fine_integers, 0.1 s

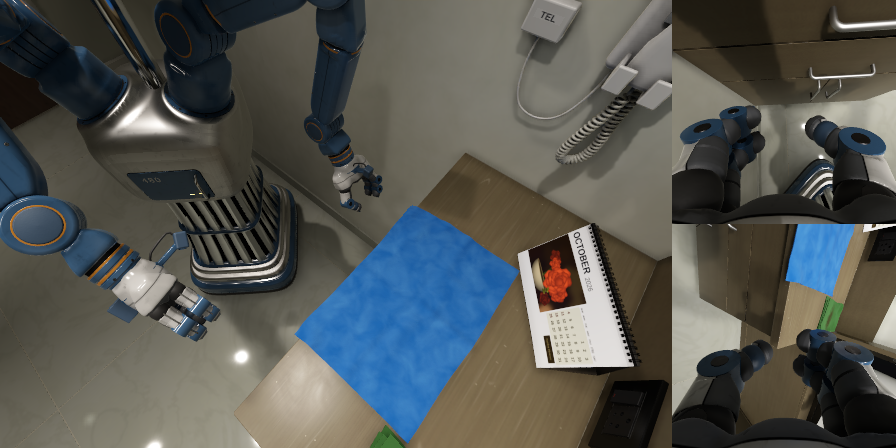R 572 208 950, 40 61 -68, 37 57 73, 20, tips 0 -22 116, 15 21 117, -15 20 117. L 238 507 742, 42 42 -81, 71 -71 0, 40, tips 0 32 116, 15 -30 117, -15 -31 117. Camera 682 422 1420, -48 1 -88, 6 100 -2
57236,20772,95013,7648,25784,11226,2011,0,-2222,11621,1505,2075,11734,-1514,2022,11725,23812,50701,74232,-25642,-10644,-8372,3975,0,3184,11598,1527,-3031,11703,-1538,-3073,11704

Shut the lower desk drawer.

57262,20794,94999,7650,25781,11224,2007,0,-2268,11618,1495,2133,11740,-1513,2008,11727,23483,50516,74502,-25792,-10725,-8124,4017,0,3204,11598,1558,-2997,11706,-1538,-3008,11721
